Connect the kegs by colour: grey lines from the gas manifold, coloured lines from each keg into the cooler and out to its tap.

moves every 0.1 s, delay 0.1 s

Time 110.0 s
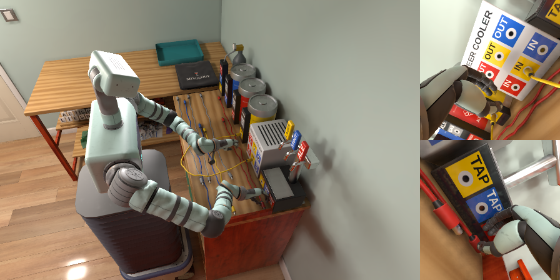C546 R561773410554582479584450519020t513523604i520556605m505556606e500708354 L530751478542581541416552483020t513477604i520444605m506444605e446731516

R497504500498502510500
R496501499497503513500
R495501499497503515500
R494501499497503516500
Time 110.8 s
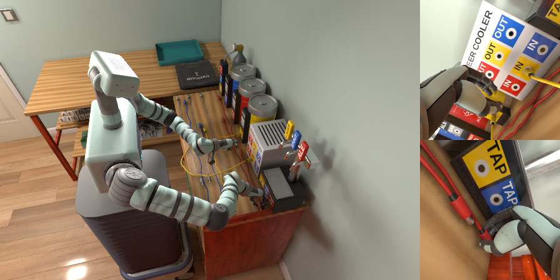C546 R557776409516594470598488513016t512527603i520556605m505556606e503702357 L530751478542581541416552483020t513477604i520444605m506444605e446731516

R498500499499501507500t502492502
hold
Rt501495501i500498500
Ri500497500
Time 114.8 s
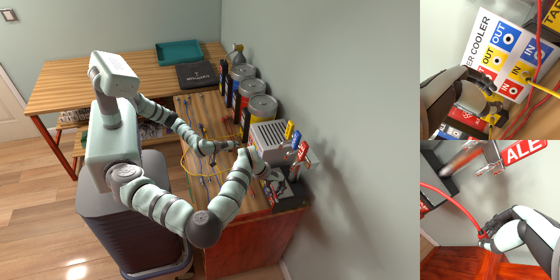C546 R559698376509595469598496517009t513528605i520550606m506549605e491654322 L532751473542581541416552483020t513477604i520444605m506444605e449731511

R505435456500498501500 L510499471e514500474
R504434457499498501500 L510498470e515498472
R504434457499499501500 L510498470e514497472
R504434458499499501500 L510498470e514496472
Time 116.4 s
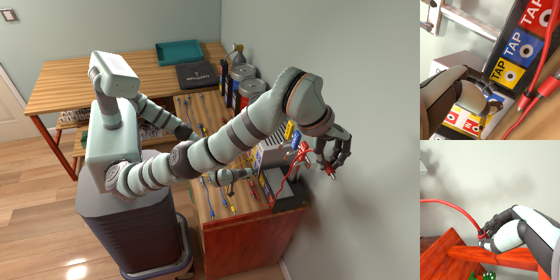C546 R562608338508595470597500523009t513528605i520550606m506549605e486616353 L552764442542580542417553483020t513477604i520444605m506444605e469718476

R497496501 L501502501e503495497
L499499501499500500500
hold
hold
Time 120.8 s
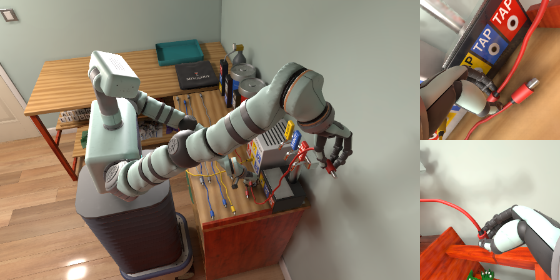C546 R562607338508595469597500523009t513528604i520551606m504549606e485615356 L551774436505600508401506488021t512478604i520444605m506444605e474711480

Rt502524490i497485494 Lt501502500
Lt501496500i500504500m500505500
L498499503
Lt500496500i500505500m500505500
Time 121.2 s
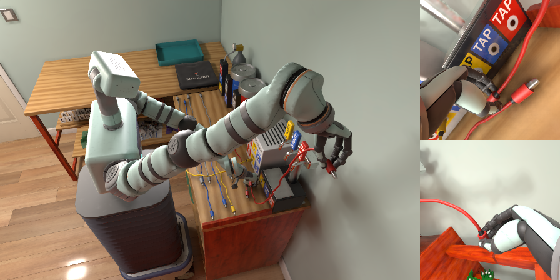C546 R562607338508595469597500523009t512528604i519551606m504549606e485615356 L550774436505600508401506488016t513475604i520447605m506447606e474711481

Lt500496500i500505500m500501500
Lt499501500i500505500
Lt499497499i500501500m500503499
L499498501t500487496i499506498m499508497
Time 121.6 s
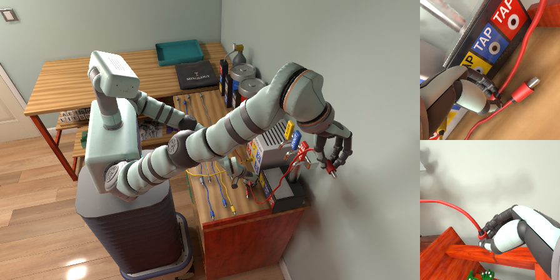C546 R562607338508595469597500523009t512528604i519551606m504549606e485615356 L550774436505600508401506488014t513475605i520450606m506448606e474711481

R498500502e502504493 L498496501t501478492i498510496m499512495
R498501503e504508486 L497490501t502475490i498511495m499513494
R498504505e506511482 L495481502
R497507508e505514476 L493470505
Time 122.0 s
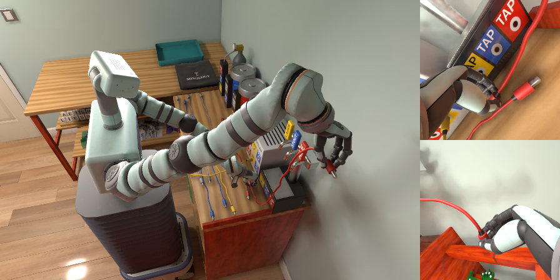C546 R563609339508595469597500523009t512528604i519551606m504549606e486618351 L550770437505600508401506489010t513473604i520451605m506450605e474710484

R495512514e504518470 L490460509
R492517522 L488453516
R489521530501499500500 L487448523e501486534
R487525539501497501500 L486446530501502500500e499483538
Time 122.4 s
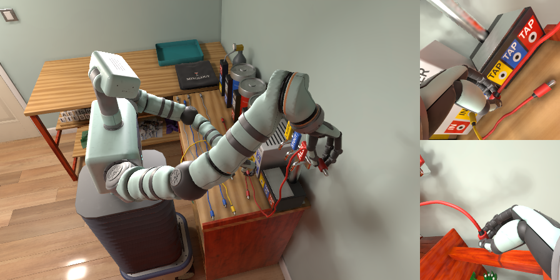C546 R561616347508594468597499523009t512528604i519551606m504549606e487626337 L546751443506600508401507489010t513473604i520451605m506450605e475706498

R485529546501495501500 L485446537501505500500e496481543
R482531551501491500500 L482447542502508500500e491479547
R477531554501487500500 L478446544502511500500e486476550
R471531554501485501500 L473445544503513500500
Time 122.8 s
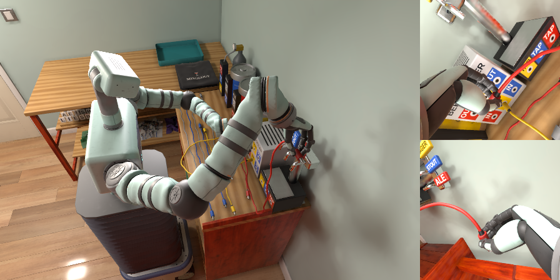C546 R552632372513594469593499538009t512528604i519551606m504549606e486632330 L537725463508599509400508503010t513473604i520451605m506450605e471697519

R465531553501484501500 L467446543503515499500
R461531553501483501500 L462446542503516499500
R459531552501482501500 L459447542504516500500
R458531552501482501500 L458451542503517500500
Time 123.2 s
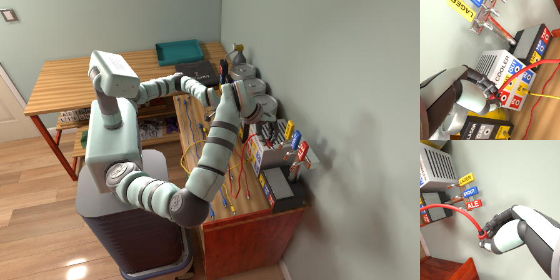C546 R539645392520594473582500557009t512528604i519551606m504549606e487635328 L523705479513598512403510524010t513473604i520451605m506450605e457684541

R457532551501482501500 L458459541503517500500
R457532551501482500500 L458470541503516500500
R458532552501482500500 L458481541503516499500
R458532552500482501500 L457490541503516499500e431492521
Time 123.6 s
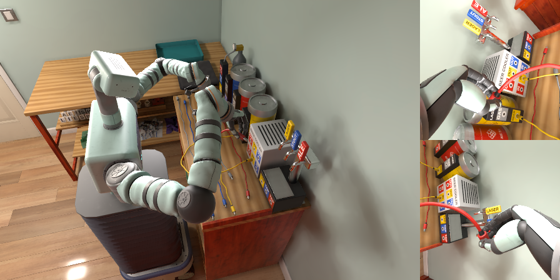C546 R521660415527594479564499577009t512528604i519551606m504549606e492637334 L506692498518598513413510548010t513473604i520451605m506450605e432675556

R458531551500482501500 L457496542503516500500
R458531550501482501500 L458498541503516500500e430488506
R459531548501482501500 L460498538503516499500e443509500
R460530548501482500500 L460498537503516499500e456530497
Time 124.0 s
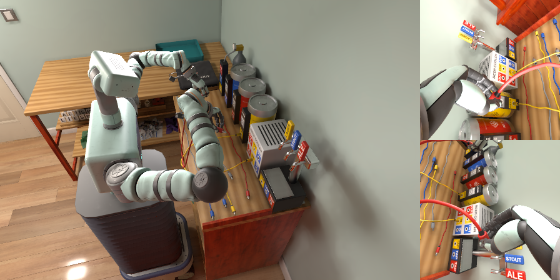C546 R504675437531594486542500591009t512528604i519551606m504549606e501640351 L488692516523597512427509568010t513473604i520451605m506450605e402674560

R460528548501482500500 L459498539503516500500e465535494
R460527547501483500500 L460500538504516500500e471533493
R463522543501482500500 L462499535504516499500
R467518537501482500500 L467499530503516499500
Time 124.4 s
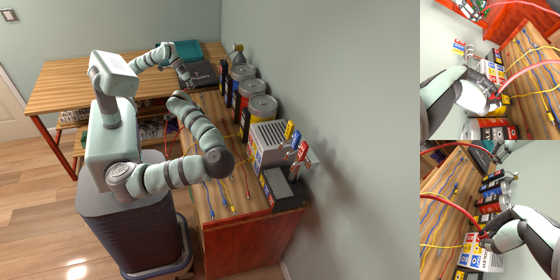C546 R487687458534594494516500599009t512528604i519551606m504549606e506647373 L472692533528595511446506584010t513473604i520451605m506450605e389689557

R473514530501482500500 L473499524503516500500
R481514523501482500500e504529523 L481503518504516500500
R491517516501483500500 L491510513504515499500
R502523511500484500500 L501520510503514500500
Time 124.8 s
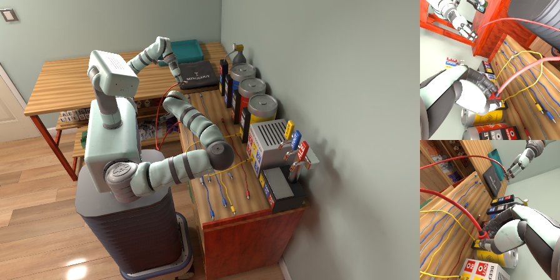C546 R480695470534594504487500599009t512528604i519551606m504549606e508658383 L464696542533594508471502596010t513473604i520451605m506450605e385692556

R512532508500487500500 L512530508502512500500
R521538507501491500500 L521536506502509500500
R528542506501494500500 L527541506502505500500e525528496
R532544506500497500500 L531543507501502499500
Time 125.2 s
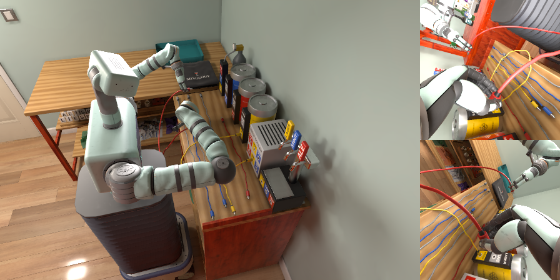C546 R488711473533594508475500597009t512528604i519551606m504549606e509676380 L472711545533594506482500598010t513473604i520451605m506450605e393700555

R534545507500499500500 L534544506
R534545507 L534544507
R535545507 L534544507
R535545507 L535544507e537527484
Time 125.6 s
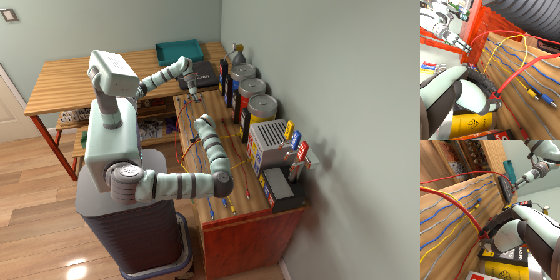C546 R504732476533594508474501597009t512528604i519551606m504549606e507691378 L488731549534594505483501599010t513473604i520451605m506450605e407713550

R535544507 L535543507e539524482
R536544507 L535543507e540519481
R536544507 L535543507
R534541507 L534541507
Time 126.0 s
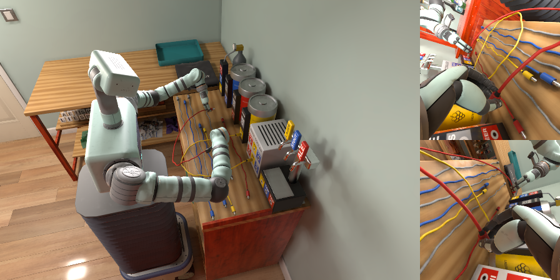C546 R520752480532594508474501597009t512528604i519551606m504549606e503701382 L504751552534594505483501599010t513473604i520451605m506450605e424721542

R533534507 L533535506
R530526506 L529526505
R523516505 L522516504
R516507504 L515508503
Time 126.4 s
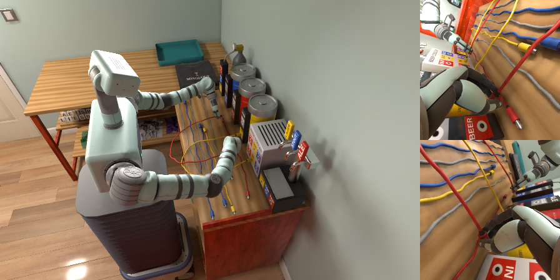C546 R533766482532594508474500596009t512528604i519551606m504549606e498706392 L517764555534594505483501599010t513473604i520451605m506450605e440718537

R508500502 L508502501
R502498500 L503498499
L500497499
hold
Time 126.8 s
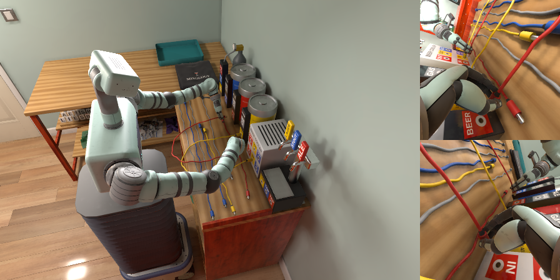C546 R536767483533594509474500597009t512528604i519551606m504549606e497706395 L519765555534594506483500598010t513473604i520451605m506450605e444716536

hold
hold
hold
R499497498 L499498498
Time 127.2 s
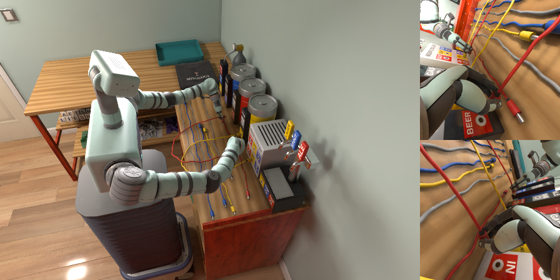C546 R536766483533594509474500597009t512528604i519551606m504549606e497706395 L519765556534594506483500598010t513473604i520451605m506450605e444716536

R499497497 L499497496
hold
hold
hold
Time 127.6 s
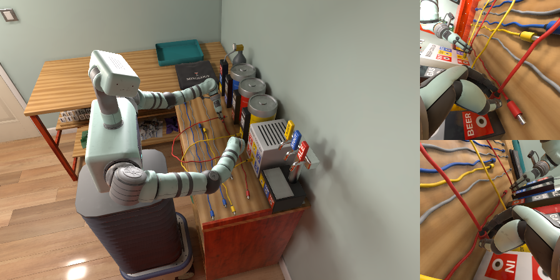C546 R536766483533594509474500597009t512528604i519551606m504549606e497706394 L519765555534594506482500598010t513473604i520451605m506450605e443717536

R499497499
Re503499500 L499497499e503502500
Ri498484493m501490496e507502497 Le501507502
R499497498e509506495 L499497498e499513504
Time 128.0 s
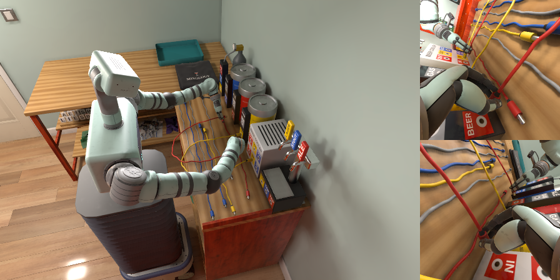C546 R535766483533594509474500597009t512528604i520550606m505549606e499706393 L519765555534594506483500598010t513473604i520451605m506450605e443719536

Re511509494 Le498515506
Re512510494 Le499517507
Re512510495 Le499518507
R499498499e511510496 Le500516507
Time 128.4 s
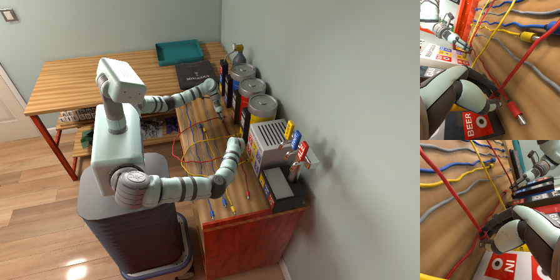C546 R536766483533594509474500597009t510528604i521549605m507550606e504710390 L519765555534594506482500598010t513473604i520451605m506450605e441727539

R499498499e510509497 L499497499e501514506
Re508508498 L499498499e502511505
R499498499e505506499 Le502507504
Rt506524490m498489495e502504501
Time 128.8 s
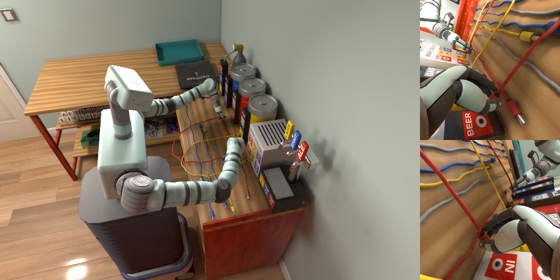C546 R536766483533594509474500597009t510528604i521549605m507550606e508714388 L519765555534594506482500598010t513473604i520451605m506450605e440732541

hold
hold
hold
hold
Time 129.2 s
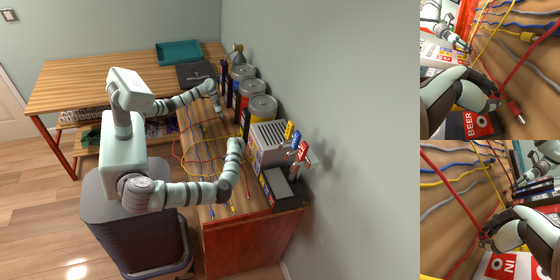C546 R536766483533594509474500597009t511528604i521549605m506550606e508714388 L519765555534594506482500598010t513473604i520451605m506450605e440733542

R500499499 L501499499
R505499499501503497500 L506499500500498500500
R510498500502506494500 L512499500500497500500
R512498500502506493500 L514500500500496501500
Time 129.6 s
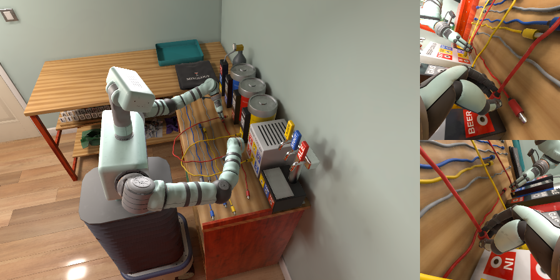C546 R538766483537592508479500598009t511528604i521549605m506550606e508714388 L522765555534594506480501598010t513473604i520451605m506450605e443732541

R513499501501506494500 L515500500501496500500
R511499501500504496500t506525490 L512499500501497500500
R509498501 L509498501
R507498501 L507498501
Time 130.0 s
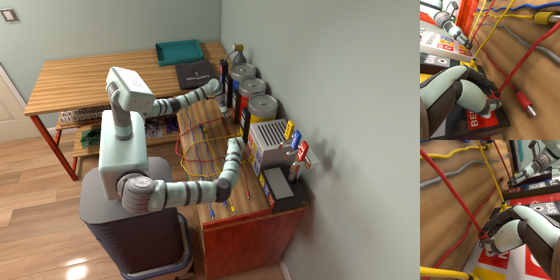C546 R545766484543590506484501599009t512528605i521549605m506549606e507714390 L529766556533594508476500597010t513473604i520451605m506450605e449729539

R506499500 L506498500
R506499500t506525489 L506498500
R507498500 L507497500
L505498500
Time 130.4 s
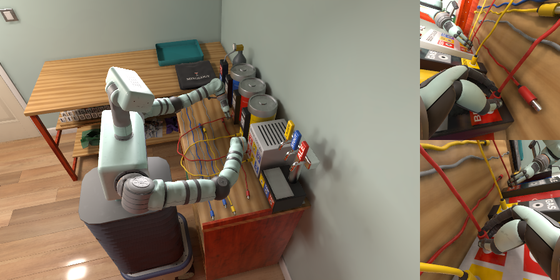C546 R546766485543590507484501599009t514528605i521550606m506549606e507713392 L531766557533594508476500597010t514473604i520450605m506450605e452726538

hold
L502499499
hold
hold
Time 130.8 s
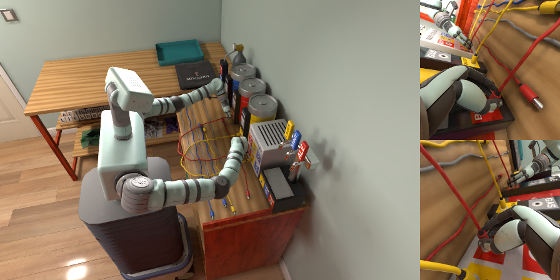C546 R547766485543590507484501599009t513528605i521550606m506549606e507713393 L531766557533594508476500597010t515473604i520450605m506450605e453726538

Rt502513496i498492498m499495498 L500498499t499488496i499506498m499506497
R500500498t501500500i500499500m500499500 L498499498t499500500i500501500m500501500
R498500497500499500500t500499500i500501500m500501500 L497499498500502500500t500501500i500499500m500499500
R495500497499496501500t500499500i500501500m500501500 L495499499501504499500t500501500i500498500m500498500
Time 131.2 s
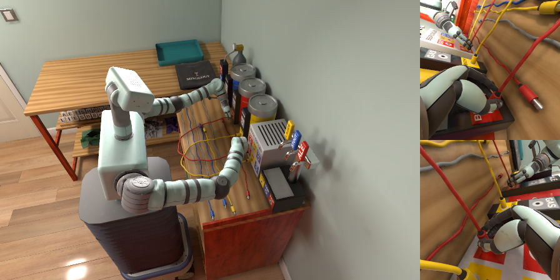C546 R547766485543590507483501599012t513526605i521551606m506550606e507714392 L531766557533594508477500597013t514475605i521449605m506449605e452726538

R491501496497490503500t500499499i500502499m500502499 L491499498503509499500t500501500i500498500m500498500
R487502495495485503500t500498500i500503500m500503500 L487499498504514500500t500501500i500498500m500498500
R487501495495485503500t500496500i500504500m500504500 L488499498504514500500
R490500496496487503500i500503500m500503500 L491499498504512499500m500498500
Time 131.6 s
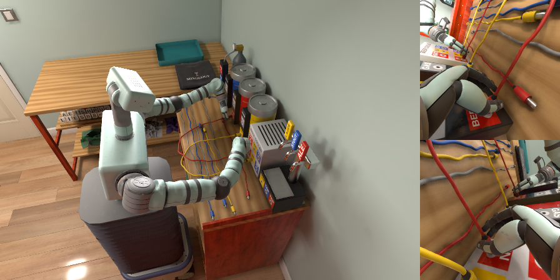C546 R543767483538592509465505593018t513524605i521554606m506554606e507714393 L527766557535593507494495600016t514476604i521447605m506447605e451726539

R495500498497492502500t500499500i499501500 L495499498502507500500
Rt500501500 Lt499500500i499499500
Rt500502500 L499498499500501500500
R498498498m500499500
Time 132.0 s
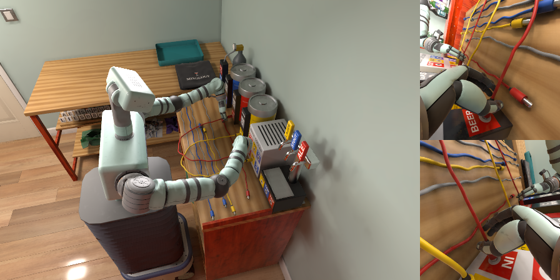C546 R542768483535593509458507591020t513523605i520555606m506556606e506714395 L526767557536593506501493600018t514476604i520446605m506445605e452726539

L498497498t499500500
hold
hold
R500498498t500503500i500495500m500496500 L500498498t500497500i500503500m499503500
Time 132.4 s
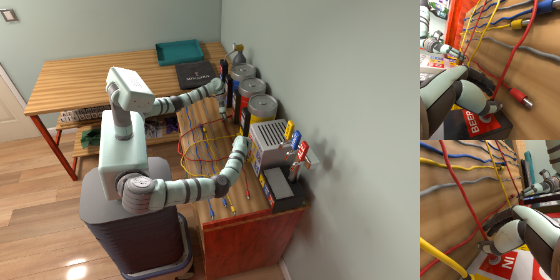C546 R541768483535593509458507591018t513524605i520555606m506555606e506714394 L526767557536593506501493600018t513476604i520446605m506445605e451726539

R500498497t500506500i500493500m500494500 Lt500495500i500505500m499506500
Ri500493499m500493499 Li500505500
Rt500505500i499492499m500493499 Lt500495500i500505500m500506500
Rt500505500i499493500m500494500 Lt500496500i500505500m500506500
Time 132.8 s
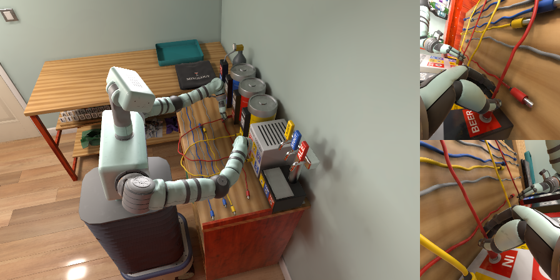C546 R542768483535593509458507591005t513529605i520548606m506547605e506714394 L526767556536593506501493600007t513471605i520451606m505451606e452726539

Rt500505500m500495500 Lt500496500i500506500m500506500
Rt500507499i500492498m500500499 Lt499500500i500506500m500500499
Rt500509498i499493498m499495498 Li500507499
Rt501517494i497489496m499490496 Li500508498
